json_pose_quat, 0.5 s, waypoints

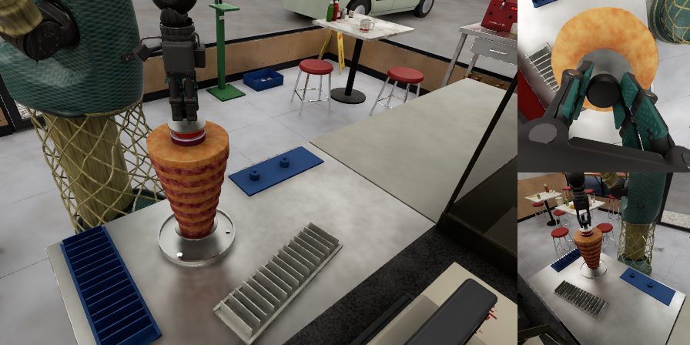R 678 -332 410, 0 0 -100, -50 87 0, 37. Camera 1090 -872 744, -31 73 -60, 90 42 5
{"arm": {"position": [0.678, -0.332, 0.410], "rotation": [0.001, -0.258, 0.966, 0.002], "gripper": 0.037}}

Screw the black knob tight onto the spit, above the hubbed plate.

{"arm": {"position": [0.678, -0.332, 0.409], "rotation": [0.001, -0.356, 0.935, 0.003], "gripper": 0.048}}
